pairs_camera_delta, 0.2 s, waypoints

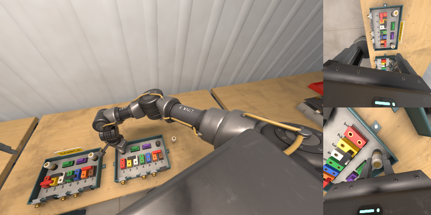R -248 257 698, 0 66 75, -95 -23 20, 29. L -506 193 341, 0 66 75, 7 -75 66, 110. Base. Head -28 49. Camera 757, 0 -66 -75

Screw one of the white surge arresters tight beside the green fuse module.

R: position x=+0 y=-2 z=+1 rotation rx=+0.2 ry=+35.8 rz=+40.9 grip=-29 | L: position x=+1 y=-1 z=+0 rotation rx=-0.2 ry=+0.1 rz=+0.5 | base forward=+0 left=+0 turn_left=+0.0 | head pan=+0.2 tilt=+0.0
